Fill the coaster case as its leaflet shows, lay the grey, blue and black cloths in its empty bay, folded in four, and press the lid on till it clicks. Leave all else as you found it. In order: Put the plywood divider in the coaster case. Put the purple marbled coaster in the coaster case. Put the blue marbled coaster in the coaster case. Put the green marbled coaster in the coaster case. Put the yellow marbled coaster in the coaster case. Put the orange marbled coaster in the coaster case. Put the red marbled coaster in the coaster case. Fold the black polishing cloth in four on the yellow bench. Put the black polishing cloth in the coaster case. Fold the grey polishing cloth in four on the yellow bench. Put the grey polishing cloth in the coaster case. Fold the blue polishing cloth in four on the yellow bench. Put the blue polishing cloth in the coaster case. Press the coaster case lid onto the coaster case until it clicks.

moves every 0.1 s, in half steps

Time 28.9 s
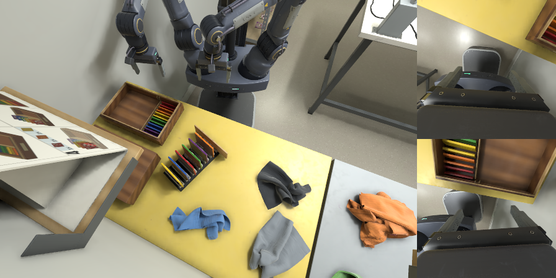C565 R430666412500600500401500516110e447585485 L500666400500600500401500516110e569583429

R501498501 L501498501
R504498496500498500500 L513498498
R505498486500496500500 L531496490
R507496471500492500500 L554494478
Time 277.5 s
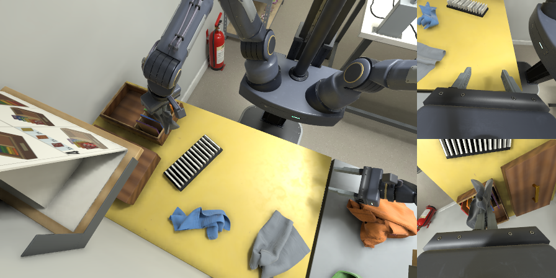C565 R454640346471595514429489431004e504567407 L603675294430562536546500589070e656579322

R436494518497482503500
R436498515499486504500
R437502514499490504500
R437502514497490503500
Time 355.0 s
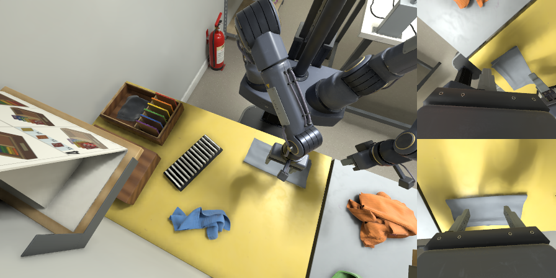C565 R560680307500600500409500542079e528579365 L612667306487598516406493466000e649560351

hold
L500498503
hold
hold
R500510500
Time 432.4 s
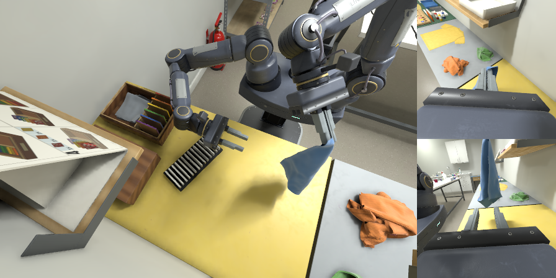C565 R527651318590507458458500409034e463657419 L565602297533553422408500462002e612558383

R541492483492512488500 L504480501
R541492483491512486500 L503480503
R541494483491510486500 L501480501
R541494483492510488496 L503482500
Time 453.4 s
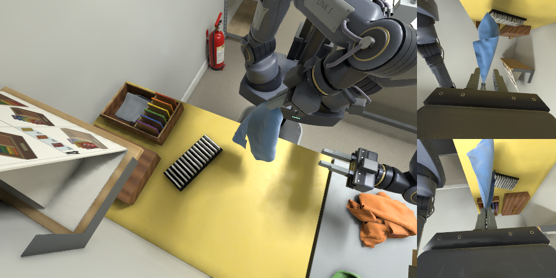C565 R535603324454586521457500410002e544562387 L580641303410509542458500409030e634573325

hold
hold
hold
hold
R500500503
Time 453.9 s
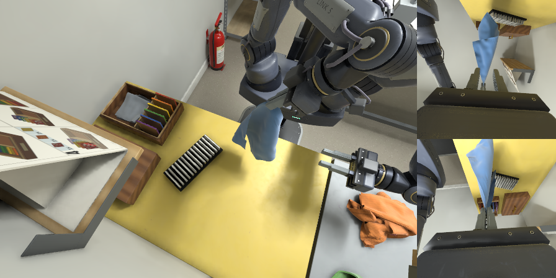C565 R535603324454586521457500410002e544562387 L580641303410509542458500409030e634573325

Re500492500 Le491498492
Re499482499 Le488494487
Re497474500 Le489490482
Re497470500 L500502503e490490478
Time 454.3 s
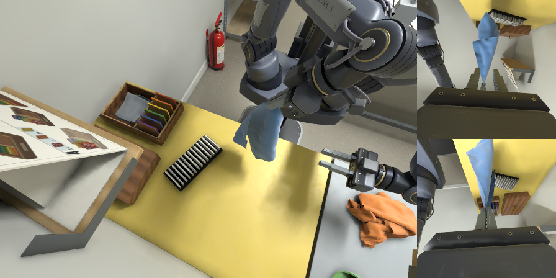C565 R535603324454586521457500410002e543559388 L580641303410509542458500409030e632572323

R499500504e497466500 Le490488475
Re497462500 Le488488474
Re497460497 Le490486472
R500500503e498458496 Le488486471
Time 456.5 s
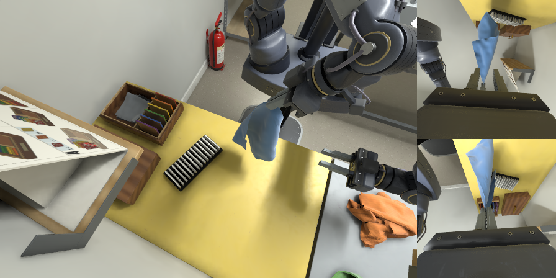C565 R535603324455586522456499410002e543535386 L580641303410509542458500409030e627563308

R502500504499520499500 L493504505500498500500
R502500504499524499500 L493504505
R502500507499528499500 L493504505501496501500
R502500507499530499500 L493504505
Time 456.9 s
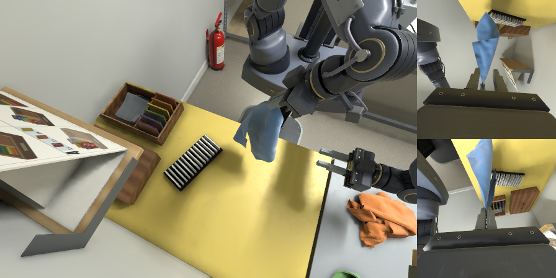C565 R536603325459587528442499419002e543536383 L578642303409508541459500409030e627564308

R503500505499530499500 L493504505500496500500
R503500505499530499500 L492504503499496501500
R505500507499528499500 L492504503
R505500507499528499500 L493506505500498500500
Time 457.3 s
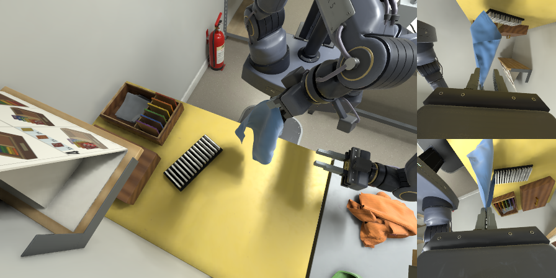C565 R536604325466587534428499431002e543537381 L577643303408508539461500408030e626565307

R503500505499530499500 L492506506500498500500
R503500505499530499500 L492506506501496501500
R503500505497530497500 L492504503
R504500504497528497500 L492504503500498500500
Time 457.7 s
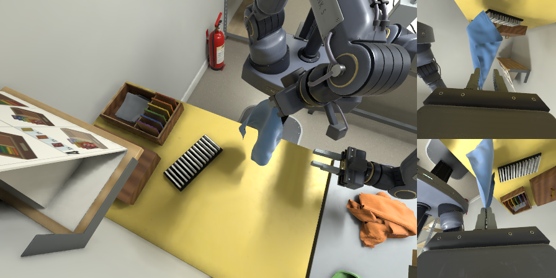C565 R537604326474588540415499447002e543538379 L575645304407507537463500407030e626566307

R503500505499528499500 L492504503499498501500
R503500505499528499500 L492506506499496501497
R503500505499530499500 L493506505500496500500
R503500505499530499500 L493504505
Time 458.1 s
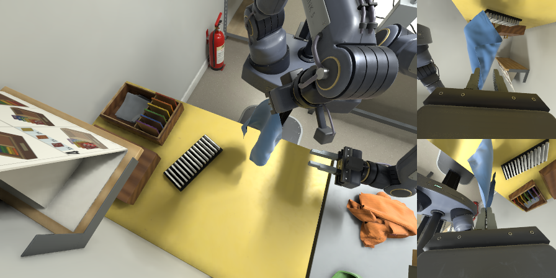C565 R538604326485589543405500468002e542539378 L574646304406506535465500406030e625567306

R503500505500530500500 L492504503500498500500
R506500505500528500500 L493506505501496501497
R506498505500528500500 L493506505
R505498507500528500500 L493504505499498501500
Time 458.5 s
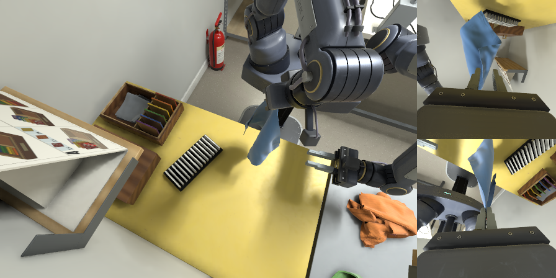C565 R539604327494589545401500488002e541539378 L572648305406506533467501406027e625568306

R503498508500530500500e500494500 L490504505499498501500
R505500507500530500500 L490504505500496500500
R505498507499530499500 L493506505500496500500
R505500507499530499500 L493506505
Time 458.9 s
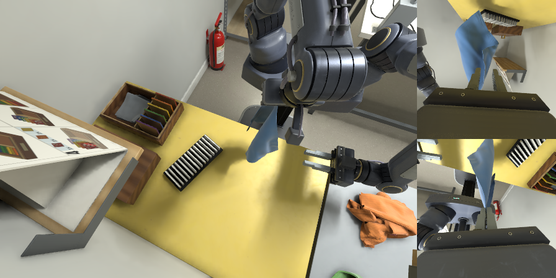C565 R540604328504589546400500509002e541538378 L571649305405505531469500405027e624569305

R503498505500528500500 L493506505501498501500
R504498504500528500500 L493504505501496501500
R504498504500530500500 L493504505
R503498505500530500500 L492504503499496501500
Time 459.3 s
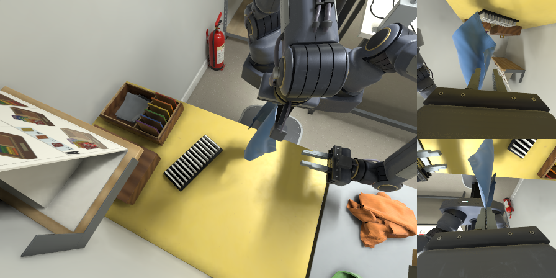C565 R541604328513589543404500529002e540537380 L569650306404504529471501404027e624571304

R503500505500528500500 L492506503
R504500504500526500500 L493506505500498500500
R504498504500524500500 L495504503500498500500
R504498504500518500500
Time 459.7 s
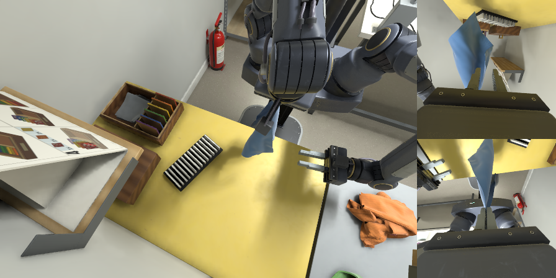C565 R542604328521589541412500547002e539536381 L568651306404504527473500404027e623572303

L499500501
hold
hold
hold
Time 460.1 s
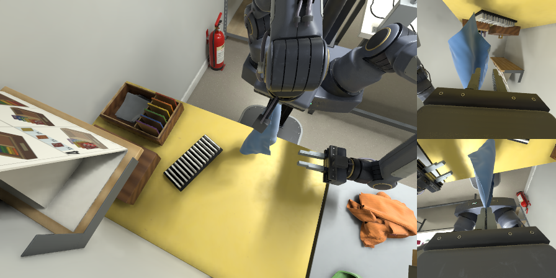C565 R542604329523589540414500550002e539536382 L567652306404504527473500404027e623572303

hold
hold
hold
hold
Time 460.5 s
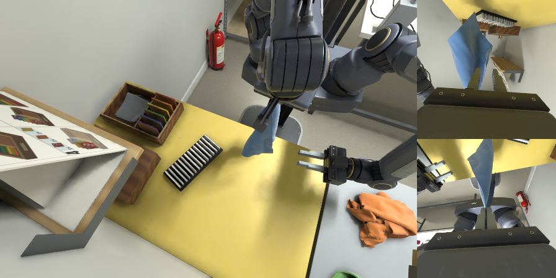C565 R542604329523589540413500550002e539536382 L567652306404504527473500404027e623572303

hold
hold
hold
hold
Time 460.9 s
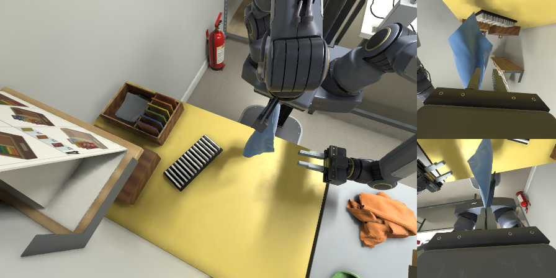C565 R542604329523589540413500550002e539536382 L567652306404504527473500404027e623572303

hold
hold
hold
hold
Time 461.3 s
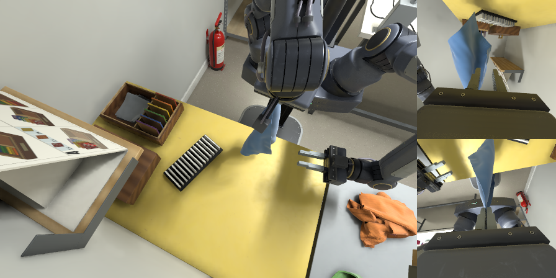C565 R542604329523589540413500550002e539536382 L567652306404504527473500404027e623572303

hold
hold
L490502505
L479506508500500503500
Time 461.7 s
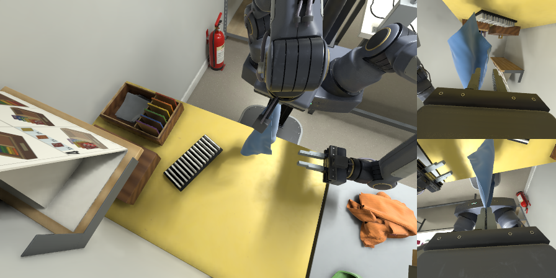C565 R542604329523589540413500550002e539536382 L567652306404504527473500404027e623572303

L467510511502500504500e476520494
L460512512500500506500e473524495
L454514513500500506500e473526495
L453514514502500507500e473528495
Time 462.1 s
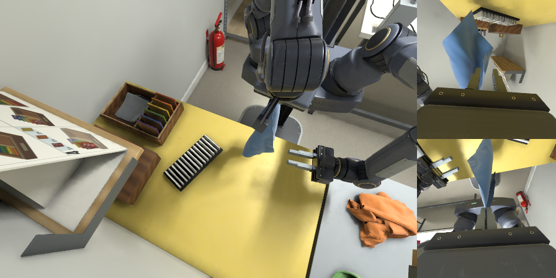C565 R542604329523589540413500550002e539536382 L559655308404500527473500404027e618577302

L454512516
L454510516502500504500
L453506514
L456500514
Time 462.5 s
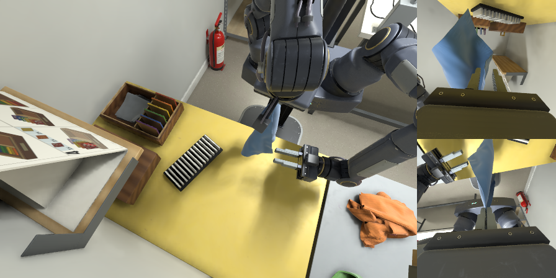C565 R542604329523589540413500550002e539536382 L549657310404496527473500404027e613581302

L461498514
L472498510
L485498505
hold
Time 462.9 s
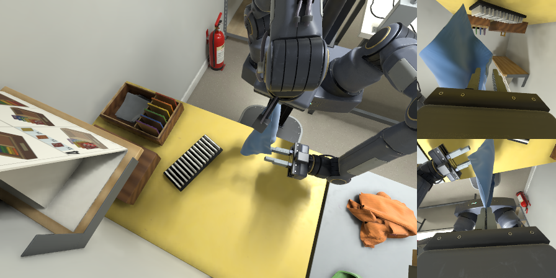C565 R542604329523589540413500550002e539536382 L543657312404497527473500404027e610581303

hold
hold
hold
hold
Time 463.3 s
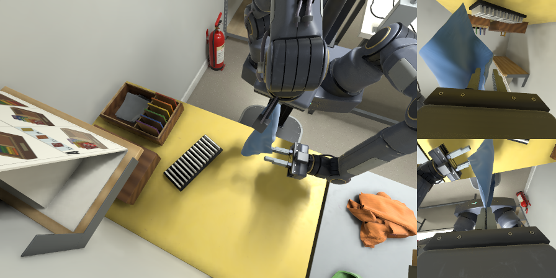C565 R542604329523589540413500550002e539536382 L543657312404497527473500404027e610581303

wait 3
L501498501
hold
hold
L501500501
hold
hold
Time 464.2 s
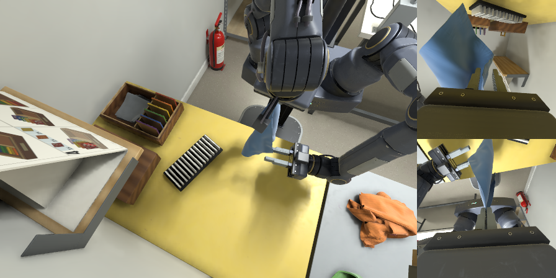C565 R542604329523589540413500550002e539536382 L543657312404497527473500404027e610581303

hold
hold
hold
hold
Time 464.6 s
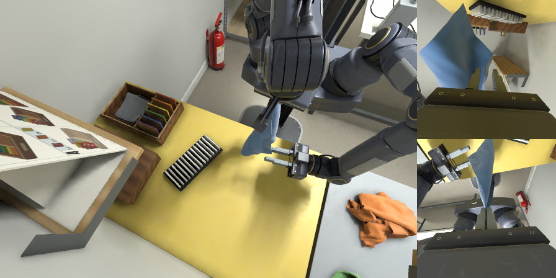C565 R542604329523589540413500550002e539536382 L543657312404497527473500404027e610581303

hold
L500498503500500500473
hold
hold
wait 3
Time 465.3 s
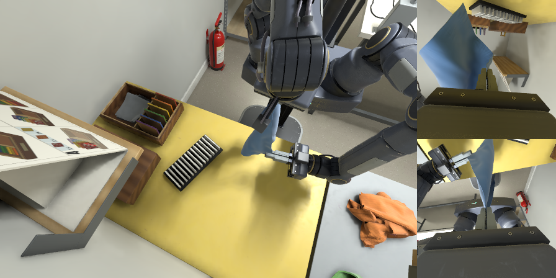C565 R542604329523589540413500550002e539536382 L543657312404497527473500404002e610581303

hold
hold
hold
hold
R499498504497494500500 L508494499498502496500
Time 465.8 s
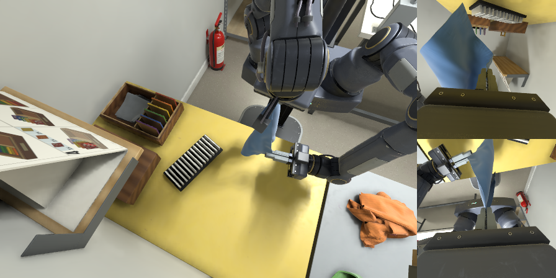C565 R542604329523589540413500550002e539536382 L543657312404497527473500404002e610581303

R496498504496488502500 L518488497495502490500
R495496506493480502500 L530480497493502483500
R493496507493472502500 L535474496493504478500
R494496510490468502500 L539472495491504474500e509428538
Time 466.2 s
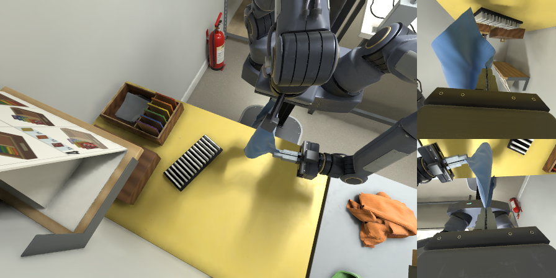C565 R541604329515591539406501535002e539535383 L550652311405510529471500404002e613572306

R492498509490468502500 L541472493491504474500
R492498509490468502500 L541474493491504476500
R491498508492468503500 L542472492490504475500
R493496507492468503500 L542472495490504475500
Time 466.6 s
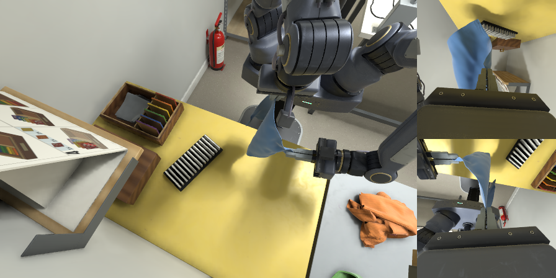C565 R539604331505594535401501513002e538533387 L558647309409529530468499405002e616557315

R493496507490468502500 L541472496491504474500
R493500507492468501500 L538474499491504474500
R493502507490470499500 L534474501490504475500
R496508507489468498500 L533474502490504475500
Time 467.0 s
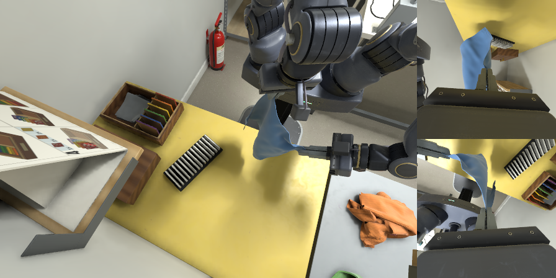C565 R538604332499595530400501493002e537532391 L565642308416545530466499406002e620546325

R498510509487470497500 L534474504490504475500
R499512510487470497500 L534474504490502475500
R498512509487470497500 L534474504490502475500
R498512509488470495500 L533474502490504475500e513470554
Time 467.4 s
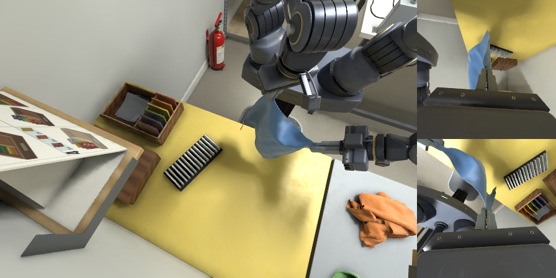C565 R537607333495598520405502469002e535530397 L573637309427563527464499407002e624537337

R498512509488470495500 L534472504490504475500e513472554
R499512510487470497500 L533474505490504475500
R499510510487470497500 L533474508490504475500
R499512510488470495500 L529476512490504475500
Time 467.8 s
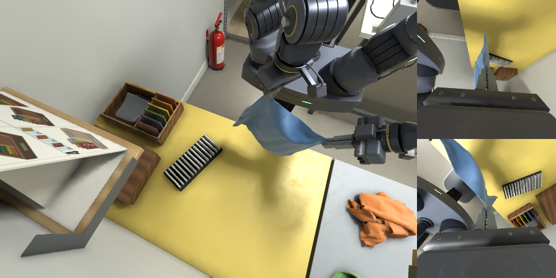C565 R537609335495599510414501450002e531529403 L580631309440576524462499408002e628532348

R501512508488468495500 L525478517490504475500
R501516511488470492500 L524480521490504475500
R504520514490472491500 L527478521490504475500
R505524515489472488500 L527478521490504475500
